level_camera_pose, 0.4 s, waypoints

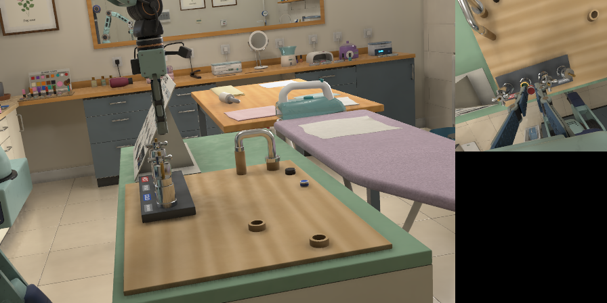R -186 240 1305, 1 100 -1, 13 -1 -99, 19. Base. Camera 436, -2 24 97, 99 10 0
R453560576501600499513499401019 B500500500

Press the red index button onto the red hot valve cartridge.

R446560599501600500513500401010
